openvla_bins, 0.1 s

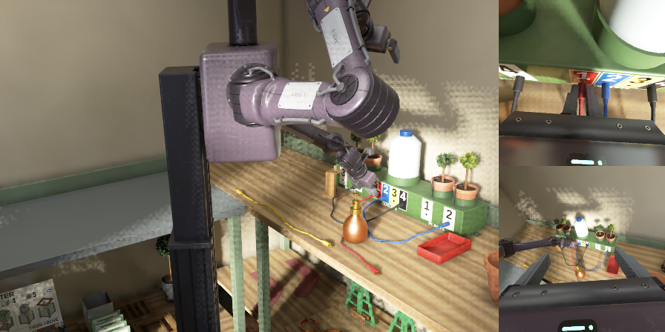R 299 -272 1208, 44 21 87, 84 24 -48, 110. L 472 102 1888, 55 63 54, 51 25 -82, 12. Base. Camera 758, -4 -95 -32

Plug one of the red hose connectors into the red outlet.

128 128 128 128 128 128 255 130 127 129 129 128 127 1 128 128 128
